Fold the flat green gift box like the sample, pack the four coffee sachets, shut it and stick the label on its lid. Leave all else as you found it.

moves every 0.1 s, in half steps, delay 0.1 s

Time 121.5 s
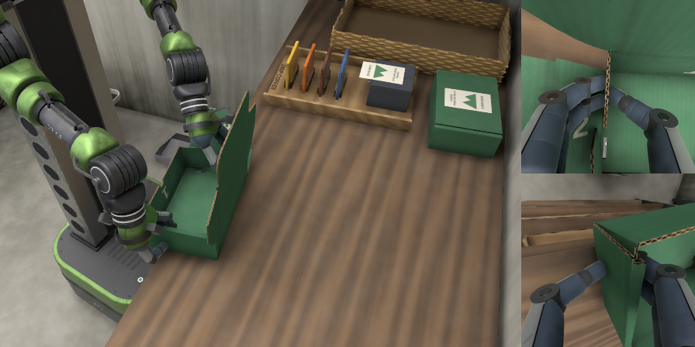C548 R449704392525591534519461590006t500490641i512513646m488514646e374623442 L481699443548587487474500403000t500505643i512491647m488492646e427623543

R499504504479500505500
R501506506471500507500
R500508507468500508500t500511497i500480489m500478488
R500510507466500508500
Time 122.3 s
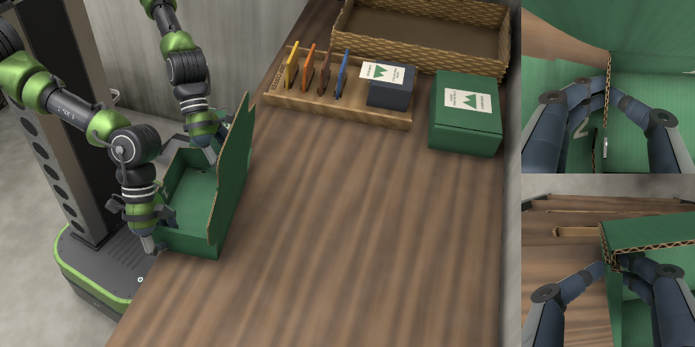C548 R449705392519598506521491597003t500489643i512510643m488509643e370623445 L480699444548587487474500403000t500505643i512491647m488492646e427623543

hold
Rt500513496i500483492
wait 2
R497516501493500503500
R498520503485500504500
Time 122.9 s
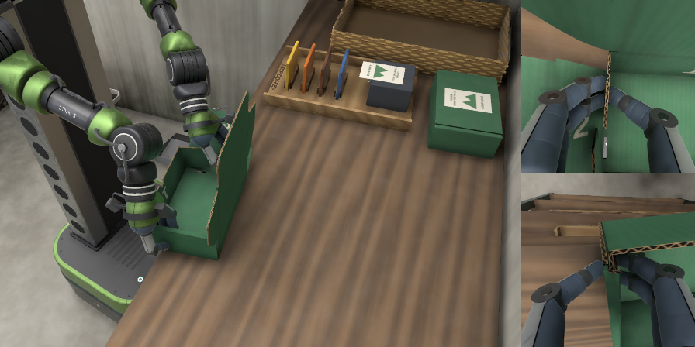C548 R449705392519598505521491597003t500489643i512509643m488509643e370623445 L480699444548587487474500404000t500505643i512491647m488492646e427623543

R498524503477500506500t500520489i500486495m500487495
R498526503477500506500
R499526502484500506500
hold
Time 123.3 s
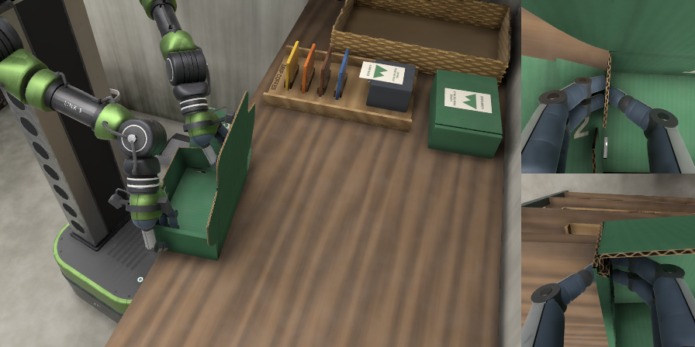C548 R449705392516598492521505598003t500489643i512510643m488509643e369623445 L480699444548587487474500404000t500505643i512491647m488492646e427623543

R497524501
hold
Lt500476484m500524487
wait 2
R497518501504500501500t500515493i500489496m500490497
R497514501507500500500t500512495i500491498m500493499
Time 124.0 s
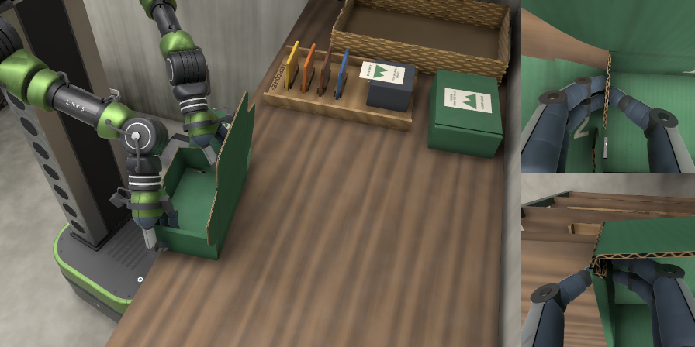C548 R449706392515598491521506598003t500489642i512510643m488509643e369623445 L480699444548587487474500404000t500505643i512491647m488492646e427623543

R497514501507500500500t500509496i500493498m500495499
Rt500508497i500495499m500496499
Rt500506498i500495499m500496499
Rt500505499m500497500
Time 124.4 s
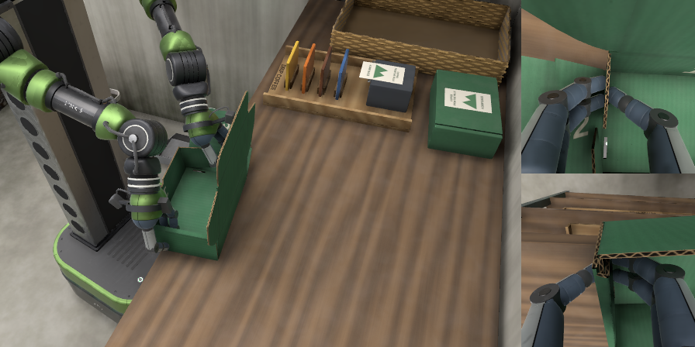C548 R449706392516598494521503598004t500489642i512511644m488510644e369623445 L480699444548587487474500403000t500505643i512491647m488492646e427623543

Ri500496499
Rt500505499
Rm500497499
Rt500504498i500497499
hold
Rm500498499
R497506501t500503500i500498500m500499500
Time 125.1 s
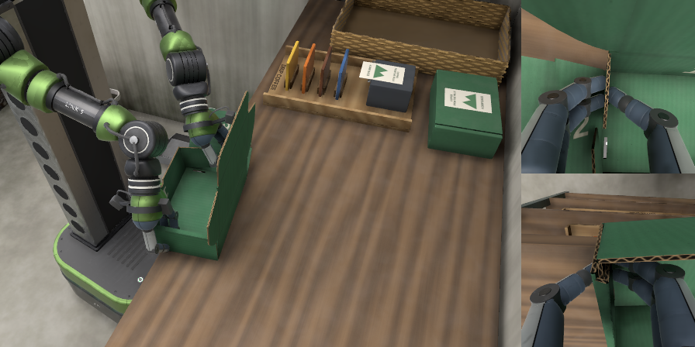C548 R449707392516599494521503598006t500488643i512511645m488511645e370623445 L480699444548587487474500403000t500505643i512491647m488492646e427623543

R497504501t500502500i500499500m500500501
Rt500501500
Rt500501500i500499500m500499500
hold
hold
Rt500501500
Ri500499500
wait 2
R499498502t500501500i500499500m500499500
Rt500500499i500499500m500499500
Rt500498500i500501500m500502500
Rt500497500i500503500m500503500
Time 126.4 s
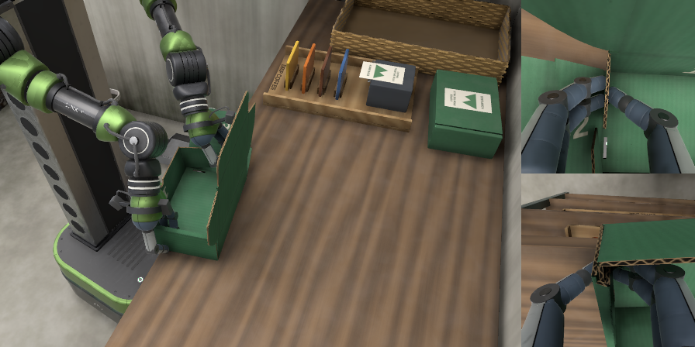C548 R449707392515599494521503598008t500487644i512512646m488512646e370623445 L480699444548587487474500403000t500505643i512491647m488492646e427623543

Rt500496501i500505500m500504500
Rt500497500m500503500
Rm500502500
Rm500502500
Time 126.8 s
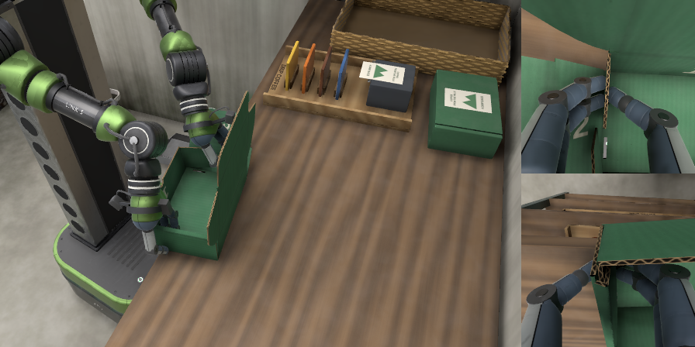C548 R449707392515599494521503598016t500483644i512517646m488516646e370623445 L480699444548587487474500403000t500505643i512491647m488492646e427623543

hold
Ri500500499
Rm500499499
Ri500499499
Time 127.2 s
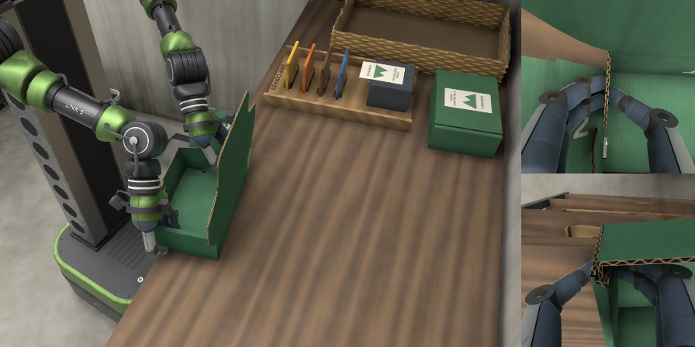C548 R449707392516599494521503598018t500483644i512518645m488517645e370623445 L480699444548587487474500403000t500505643i512491647m488492646e427623543

R498500499m500499500
Rm500499500
Ri500498500
Rm500498500
R499500502
Ri500498500
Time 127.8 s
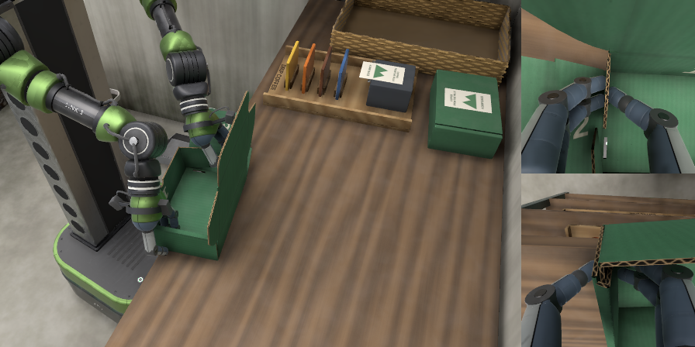C548 R449707392516599494521503598017t500483644i512518645m488517646e370623445 L480699444548587487474500403000t500505643i512491647m488492646e427623543

Ri500498500
Rt500501502i500503502m500502501
Ri500503501 Lt500477485i500512495
Rt500502501i500503501
Rt500504500
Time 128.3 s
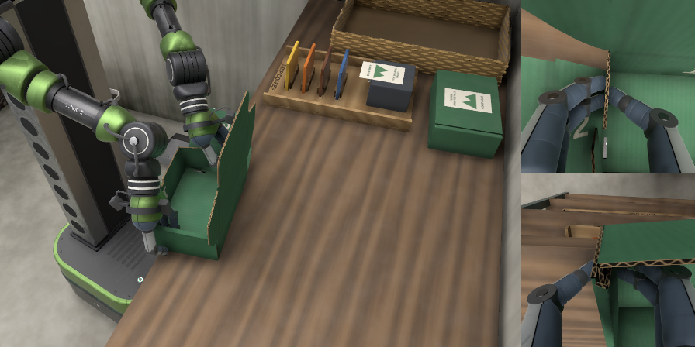C548 R449707392515599494521503598018t500483645i512520647m488518647e370623445 L480699444548587487474500403000t500505643i512491647m488492646e427623543

R500498500t500505500
Rt500505500
Rt500505500
Rt500502499i500498499m500497499
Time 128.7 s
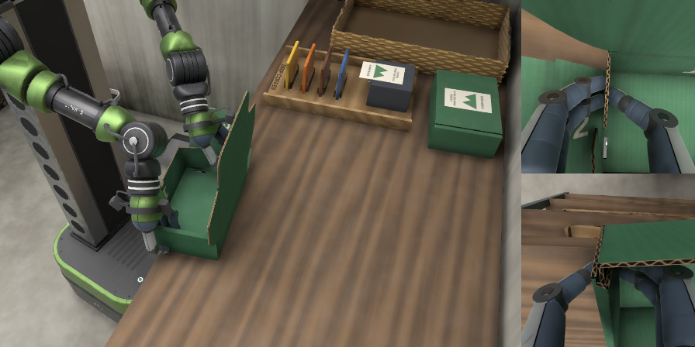C548 R449707392515599494521503598015t500488646i512521647m488519647e370623445 L480699444548587487474500403000t500505643i512491647m488492646e427623543

Rt500506497i500494498m500493498
Rt500509495i500490497m500490497
Rt500510495
Rt500510496m500493498
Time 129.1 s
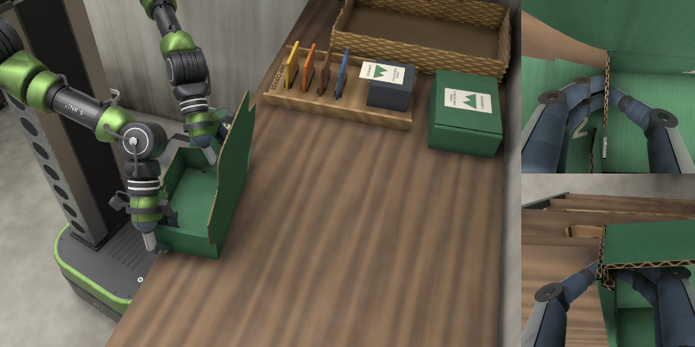C548 R449707392515599494521503598007t500491644i512515645m488514645e370623445 L480699443548587487474500403000t500505643i512490647m488492646e427623543

L499504502499500502500
hold
R499498502508500498500i500496499
R497496501521498495500m500494498
R497494498532498492500
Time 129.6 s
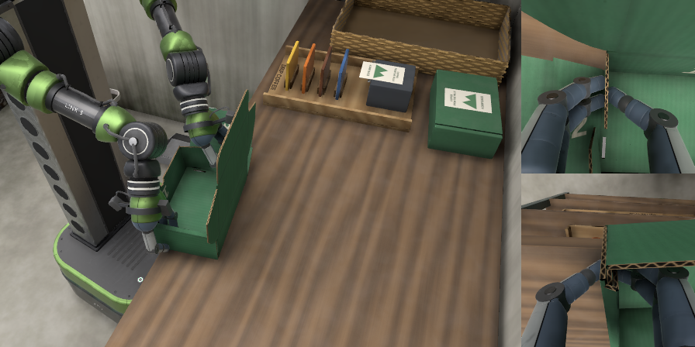C548 R449707392516599496521500598005t500492644i512515645m488514645e370623445 L480699443548587487474500403000t500505643i512490647m488492646e427623543

R495494497538496490500i500495499
R493494496540496491500m500493498
R493492496541496489500
R493492496533498491500i500493498m500491497
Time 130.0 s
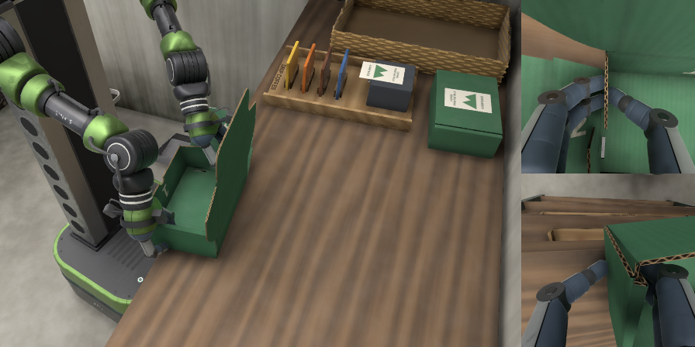C548 R448706392520597515518481596005t500493643i512515646m488515646e371623445 L481699444548587487474500403000t500505643i512490647m488492646e427623543

hold
hold
hold
hold
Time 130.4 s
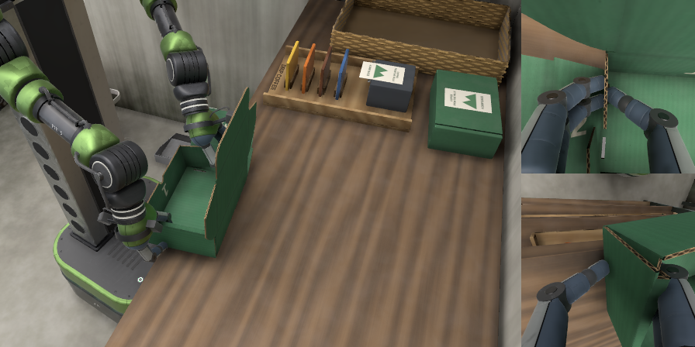C548 R448705392524593528517467593005t500493643i512516646m488515647e372623443 L481699443548587487474500403000t500505643i512490647m488492646e427623543

R499504502 Lt500479487i500511496m500521489
R499508502t500505499 Lt500483490i500508498m500518491
R499512502 Lt500485492i500505499m500516492
R499512502i500493497 Lt500489495i500504500m500512495
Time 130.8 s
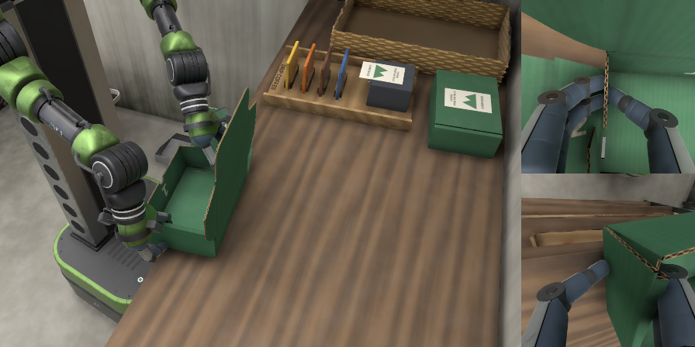C548 R448706392524593528517467593005t500493644i512516646m488515647e373623443 L480699443548587487474500404000t500505643i512490647m488492646e427623543

R499508502t500505498i500494497m500491496 Lt500496498i500502499m500505498
R499504502 Lt500501500i500500499m500499500
Lt500502500i500498499m500499500
Lt500503500i500497500m500497500
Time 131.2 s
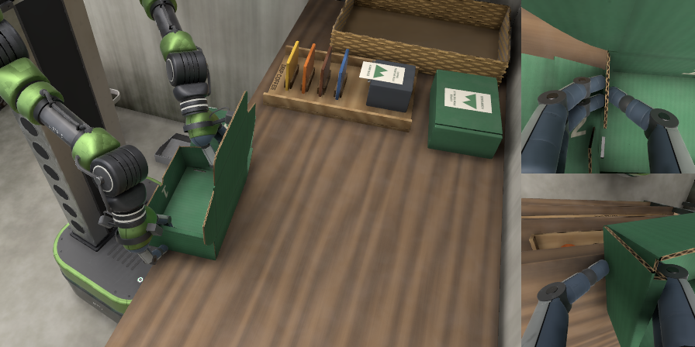C548 R448708391524593529517467593005t500493644i512516646m488515647e373623443 L480700443548587487474500404000t500507643i512489648m488490646e427623543

Rt500504499 Lt500504500i500495500m500497500
Lt500511501i500492500m500491500
L499498502i500494499m500493500
Lt500508501
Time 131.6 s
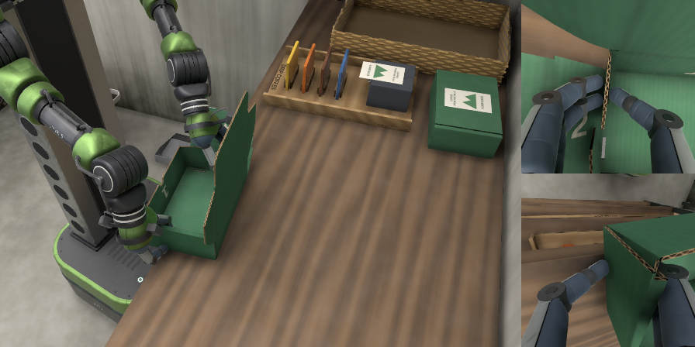C548 R448708391524593529517467593005t500493644i512516646m488515647e373623443 L481700444548587487474500403009t500512644i512485647m488487646e427623543

Lt500504501
L496496502
L489480505
L478460507
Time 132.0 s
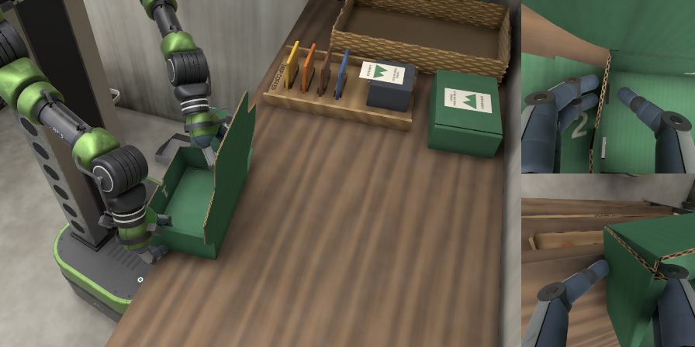C548 R448708391524593529517467593005t500493644i512516646m488515647e373623443 L480700444548587487474500403021t500520645i512481647m488481646e427623544

L470446509
L468442508501502498500
Rt500503499 L472452491506520485500
L477464470512540472500
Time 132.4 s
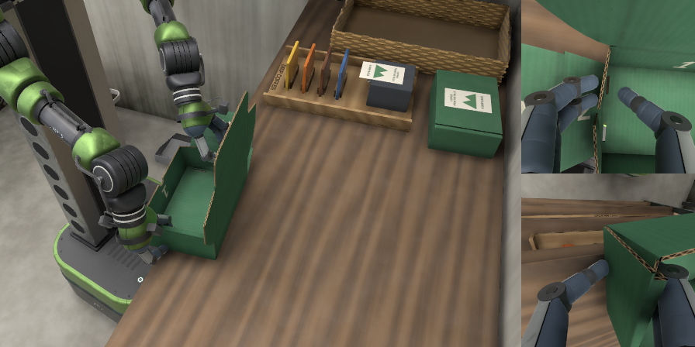C548 R448708391524593529517467593005t500493644i512516646m488515647e373623443 L476693445548587487474500404022t500520645i512481647m488481646e426623548

L481478456516556462500
L484488448516562458500
L486494445516564458500
L486496445516564455500
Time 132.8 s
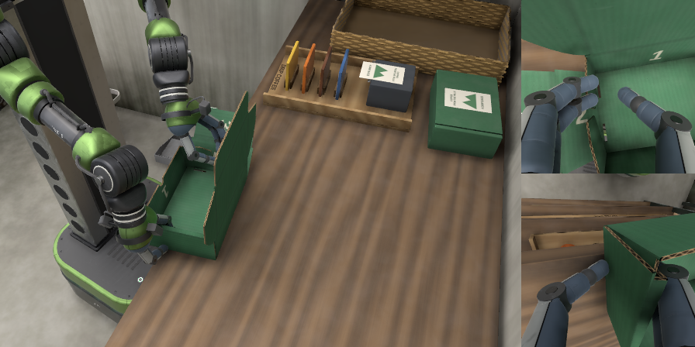C548 R448708392524593529517467593005t500493644i512516646m488515647e373623443 L473688438559578479450515415022t500520645i512481647m488481646e427623547

L486496445516564455500
L486496445516564455500
L486494445516564458500
L489492444516562458500
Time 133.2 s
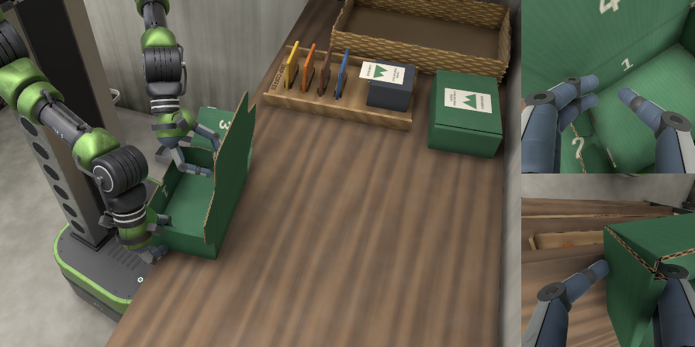C548 R448708391524593529517467593005t500493644i512516646m488515647e373623443 L472687428567564462429538440022t500520645i512481647m488481646e428623542

L488494446515562457500
L488494446516564455500
L488494446516564455500
Rm500490495 L490494447516564455500
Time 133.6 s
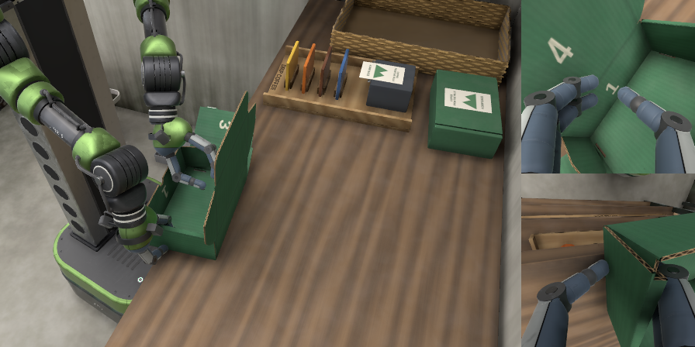C548 R448708391524593529517467593005t500493644i512516646m488515647e373623443 L470686417563550441427564476022t500520645i512481647m488481646e430623535

L491494446515564457500
L491496448516564458500
L491496446516564458500
L491494446516564458500
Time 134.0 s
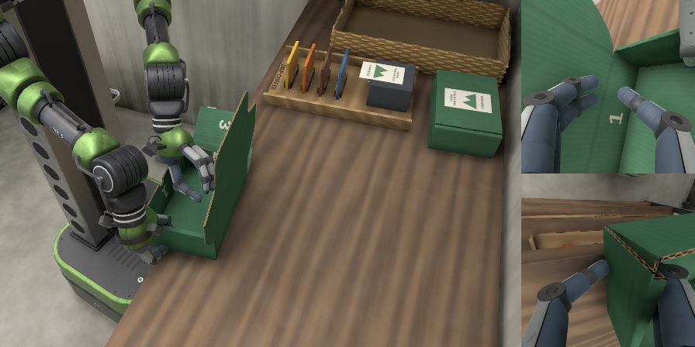C548 R448708391524593529517467593005t500493644i512516646m488515646e373623443 L468685409551543426440580504022t500520645i512481647m488481646e431623530

L493492447515564457500
L493490447515566457500
L493490447516566458500
L493490447516566458500
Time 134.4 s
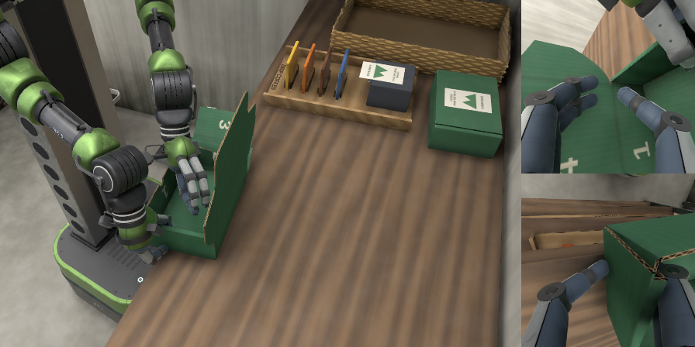C548 R448708391524593529517467593005t500493644i512516646m488515646e373623443 L466684399531540414468590530022t500520645i512481647m488481646e433622522

L491494448515564460500
L494498452514562461500
L495500468511544473500
L497500483506524485500
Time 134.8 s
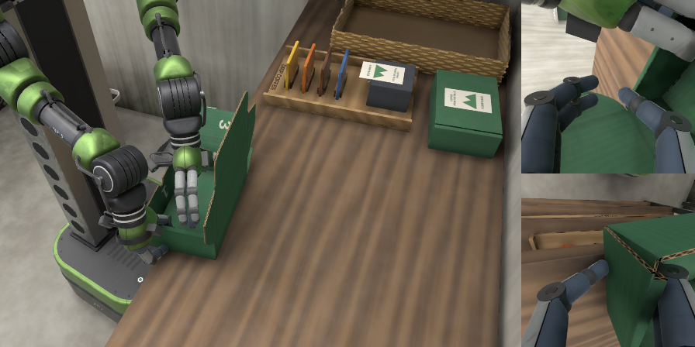C548 R448708391524593529517467593005t500493644i512516646m488515646e373623443 L465683389504544410509589544022t500520645i512481647m488481646e438618510

hold
hold
hold
hold
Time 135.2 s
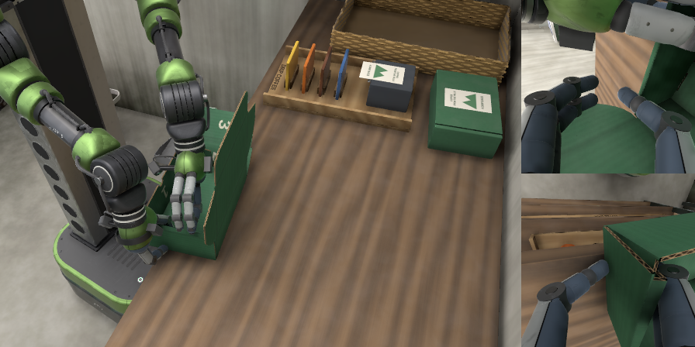C548 R448708391524593529517467593005t500493644i512516646m488515646e373623443 L464683387500545411515588545022t500520645i512481647m488481646e438618509

hold
hold
L499496504
hold
L499496504
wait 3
L497508501
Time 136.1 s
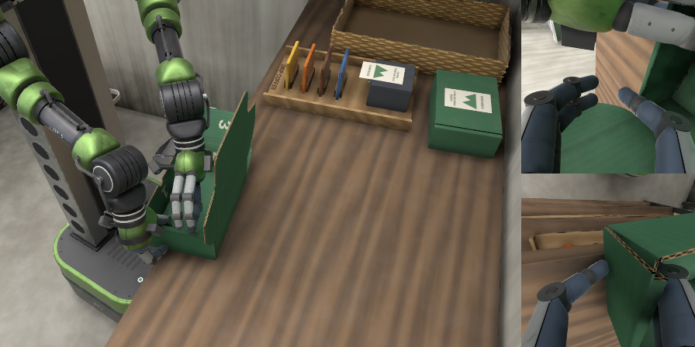C548 R448708391524593529517467593005t500493644i512516646m488515646e373623443 L464683387500545411515588545022t500520645i512481647m488481646e438618509

L495516497
L495524497
L497526498
L499526502
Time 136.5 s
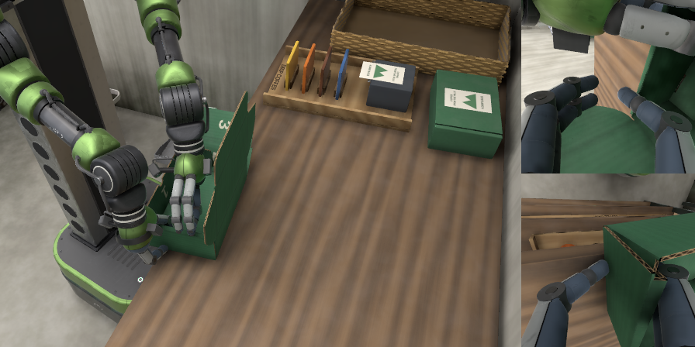C548 R448708391524593529517467593005t500493644i512516646m488515646e373623443 L464686387500545411515588544021t500519645i512481647m488481646e438617507

L499528504
L498524506t500506502
Lt500511504
L498514506t500515505
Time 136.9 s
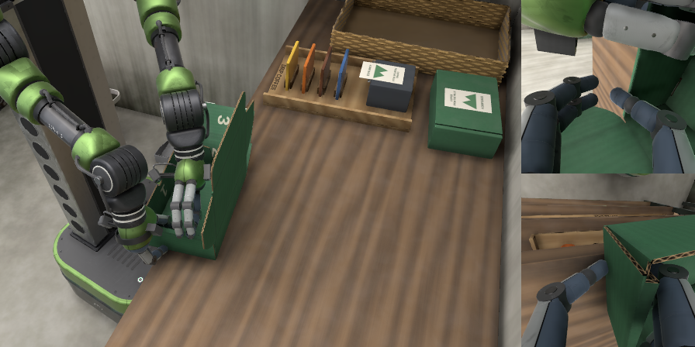C548 R448708391524593529517467593005t500492644i512515646m488514646e373623443 L464688386501544410515589544012t500510642i512481647m488481646e438617506

Lt500518506
Lt500520506
Lt500522506
Lt500524506
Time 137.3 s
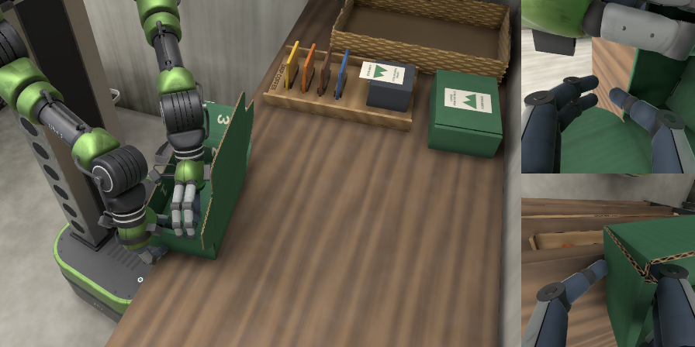C548 R448708391524593529517467593005t500492644i512515646m488514646e373623443 L464688386501544410515589544012t500510642i512481647m488481646e439617506

Lt500526506
Lt500528506
Lt500529506
Lt500530505
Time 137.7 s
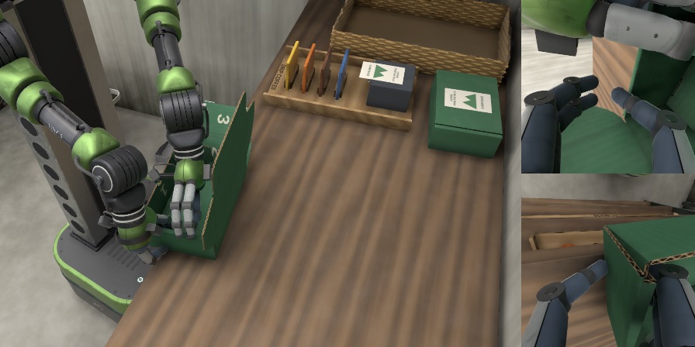C548 R448708391524593529517467593005t500492644i512515646m488514646e373623443 L464687386501544410515589544015t500513643i512481647m488481646e438617506

Lt500530505
Lt500531505
Lt500531504
Lt500532504
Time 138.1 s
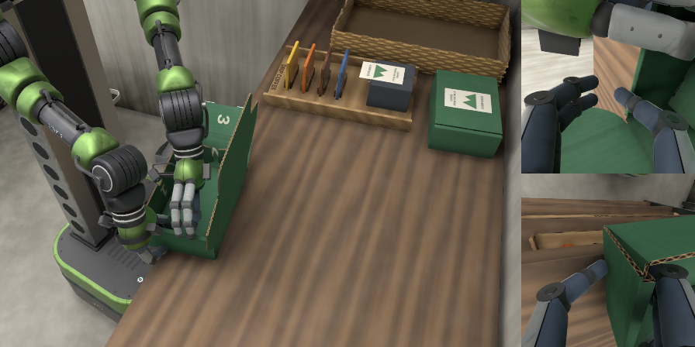C548 R448708391524593529517467593005t500492644i512515646m488514646e373623443 L464687386501544410515589544017t500515644i512481647m488481646e438617506

Lt500533504
Lt500533504
Lt500533504
Lt500534504
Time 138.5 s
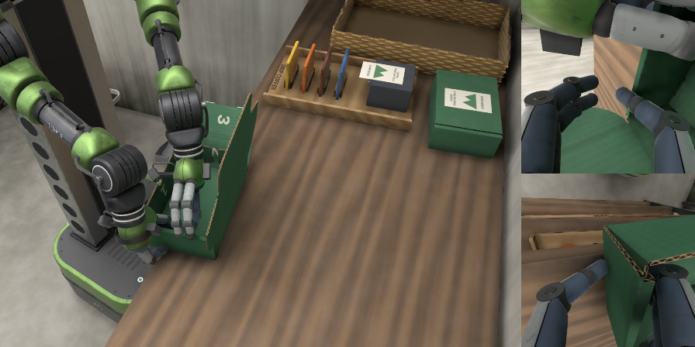C548 R448708392524593529517467593005t500492644i512515646m488514646e373623443 L464687386501544410515589544019t500517645i512481647m488481646e438617506

hold
Lt500534503
Lt500535503
L502528511
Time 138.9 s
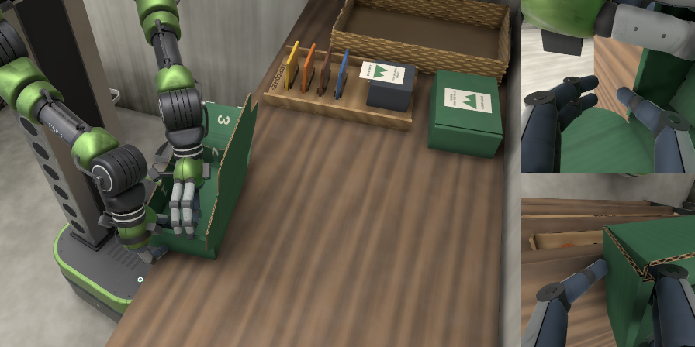C548 R448708392524593529517467593005t500492644i512515646m488514646e373623443 L464686386501544410515589544020t500518645i512481647m488481646e438617506

L503528514
L503530517
L502532518
L503534517
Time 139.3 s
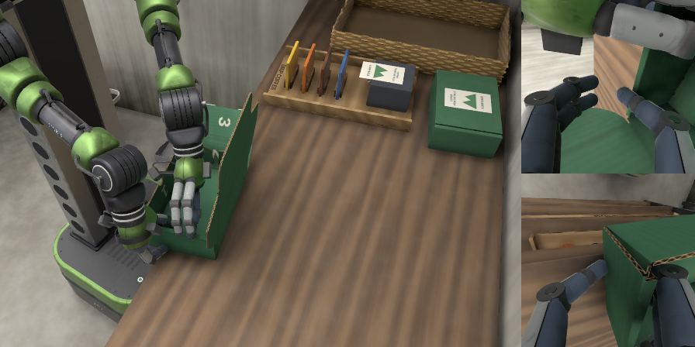C548 R448708392524593529517467593005t500492644i512515646m488514646e373623443 L464686387501544410515589544020t500518645i512481647m488481646e438617507

L502538516
L503540514
hold
hold
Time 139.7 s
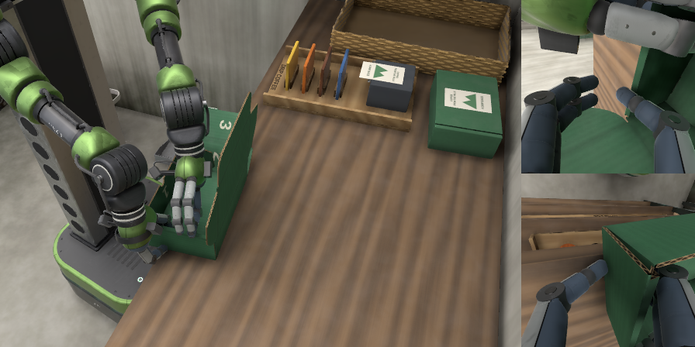C548 R448708392524593529516467593006t500492644i512515646m488514646e373623443 L464687387501544410515589543019t500517645i512481647m488481646e438617507

hold
hold
Rt500507497i500492497m500489495 L499498504
Rt500508497 L497468505502498501500t500539502i500498500m500497500
Rt500503499i500497499m500496499 L491460538496480507500t500537502
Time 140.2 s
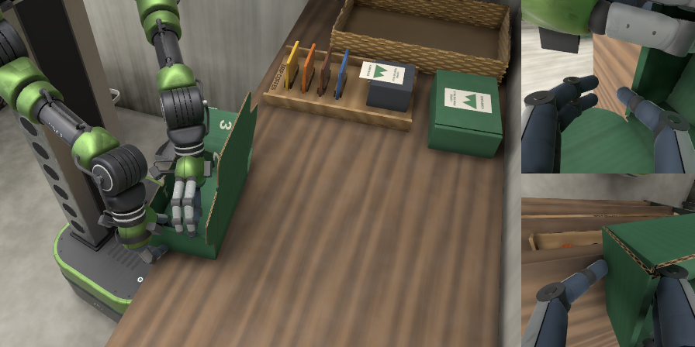C548 R448708392524593529517467593005t500493644i512515646m488514646e373623443 L464685387501544410515589544029t500527647i512481647m488481646e438618508

Rt500498501i500501500m500501500 L484468581489458512500t500530499i500496500m500496500
R499494502t500496501i500502500m500501500 L469480617484444516500t500519498m500497500
R499484504499500502500t500498501i500499500m500499500 L456476625479438517500t500510497i500497500m500497500
R503452509493502507500t500498500i500501499m500500499 L447476621478436519500t500484498i500504498m500504498
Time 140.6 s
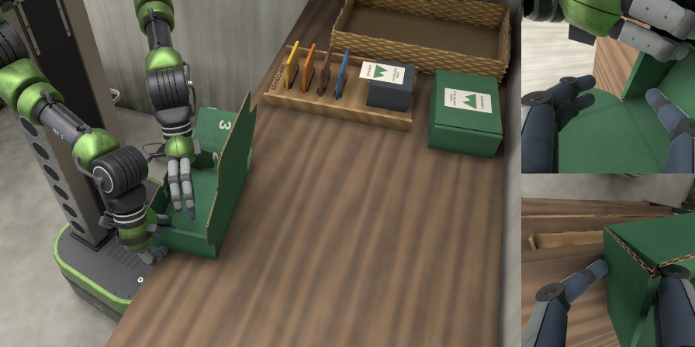C548 R448707392524593529517467593010t500490645i512517646m488517646e373623443 L461680402522539411497592539061t500555646i512477647m488477646e431623527

R511420512485504514500t500491500i500505500m500505500 L444480614477436520500t500497499i500494500m500494500
R515408513487506515500t500488500i500506500m500507500 L445488610477436520500t500490500
R518414510i500505501m500505501 L446496608477436523500t500488500i500490501m500490501
R515430506509500504500t500495501i500500501m500500501 L450504609477436523500t500488500
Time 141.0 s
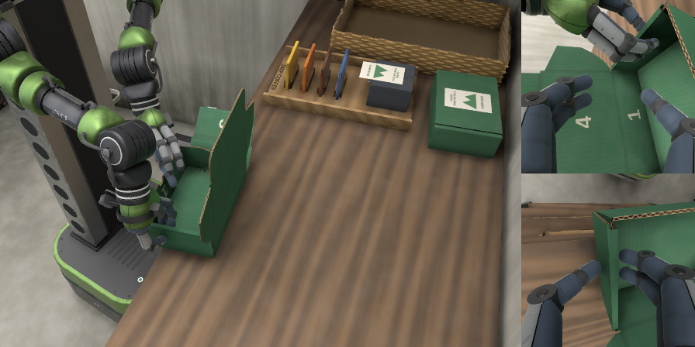C548 R450694393517596522521474594025t500480645i512522646m488522646e372623444 L452677421550532420474594522054t500543646i512472646m488472646e429623546

R513442502524498497500i500498501 L457512611475436522500t500500499i500495500m500495500
R513458499537496491500t500504499i500498499m500497499 L463524612475438522500t500498500i500496500m500496500
R513472499543496490500t500501500i500498500m500498500 L470534612475438522500t500501500i500495500m500495500
R517486504544494489500 L479546614475438522500
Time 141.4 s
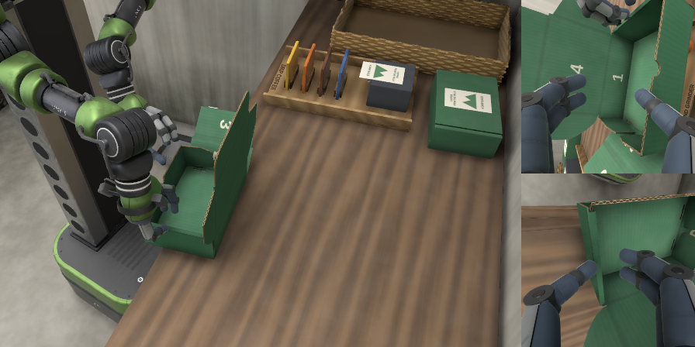C548 R452686394519591536519461590023t500480645i512520646m488520647e375623442 L446680438570531436460592500054t500538645i512467647m488467646e432622553

R519498511541494489500i500501500 L487556612475438522500t500502500i500494500m500494500
R519504515537496489500i500499500 L495566608477438520500i500496500m500496500
R514508515530498491500 L502572605475438519500t500503500i500496500m500496500
R507512512522498493500 L507578601474438516500i500498500m500498500
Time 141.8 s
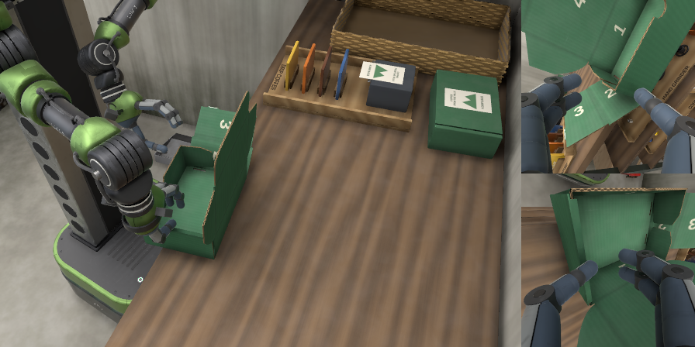C548 R455685396523579557514440579023t500480645i512520646m488519647e380622436 L444689457585533459454584472060t500539645i512462647m488462646e437621556

R503514507512498496500 L513578598474438516500
R500518507 L519572590474444516500
R502518508 L519560578478452514500
R500514507 L515540553484468509500
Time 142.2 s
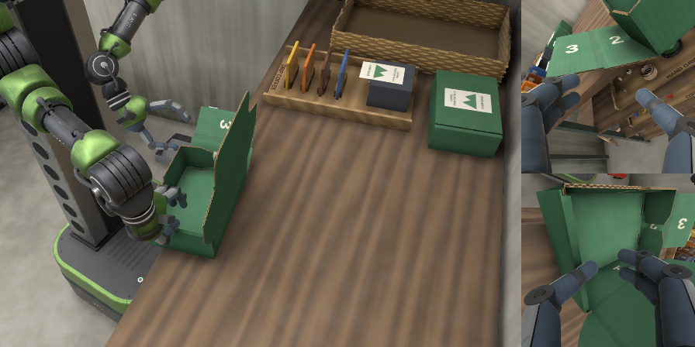C548 R456688397524574563512434574021t500481645i512519646m488519647e382622434 L447702473592537485461574445063t500541645i512461647m488461646e438621554

Rt500498501
L503506509498494503500
R499506504502500501500t500495502
Rt500494502
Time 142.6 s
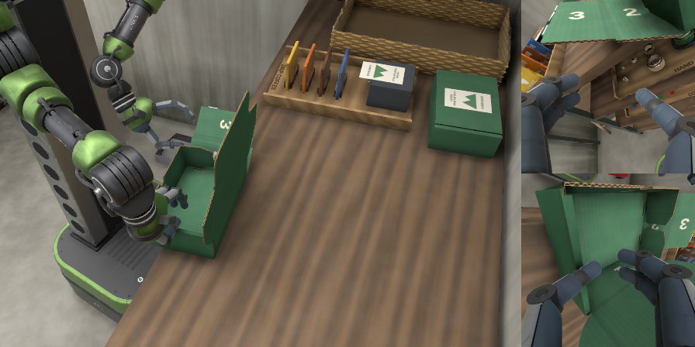C548 R456689397524574562512434574018t500484644i512519646m488519647e383622434 L449706478592539492465570438063t500541645i512461647m488461646e438621554

Rt500493503
Rt500492503
Rt500491503 L510500500498502499500
Rt500490503 L531502497497510501500
Rt500490503 L551504496497516501500
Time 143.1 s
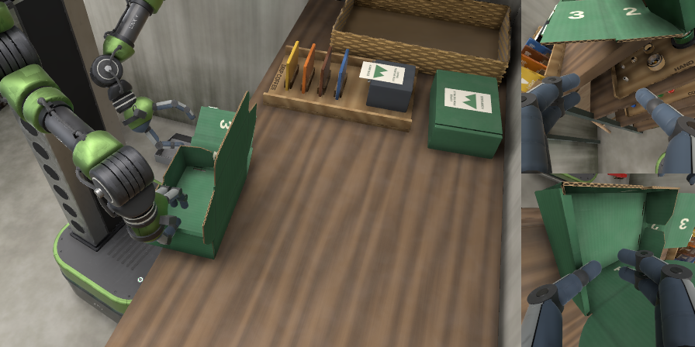C548 R456688397524574563512434574018t500484645i512519646m488519647e383622433 L450706478592539492465570438063t500541645i512461647m488461646e438621555

Rt500489503 L563504497497520501500
R498506503t500488503 L565502496497520501500
L565504496496520502500
Rt500488503 L552492487497522493500t500501500i500499500m500499500
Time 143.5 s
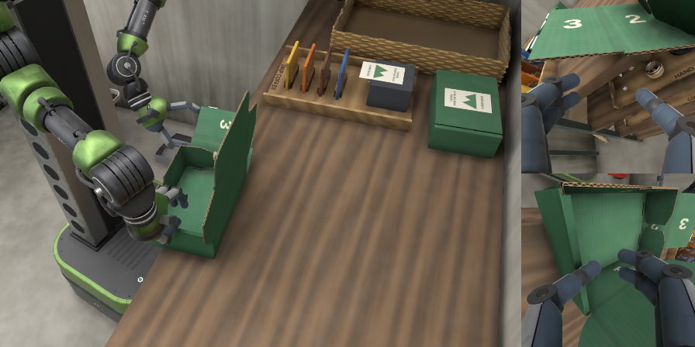C548 R456688397524574563512434574019t500483645i512519646m488519647e383622433 L459707477590540483459569440063t500541645i512461647m488461646e437620562

Rt500487503 L527474475501526481500
L502456461506528470500i500498500m500498500
L491448456509530465500t500501500
Rt500487502 L488450453510528463500t500501500
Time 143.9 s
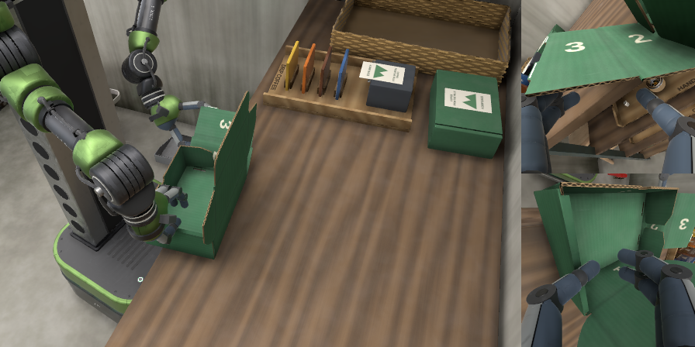C548 R456688397524574562512434574020t500482645i512519646m488519647e383622433 L465703473590533470456572447064t500541645i512460647m488460646e434619566

Rt500486502 L489454456511526466500
L489462456512524467500t500501500i500499500m500499500
Rt500486503 L491470460514522468500t500501500
L491478463519522472500
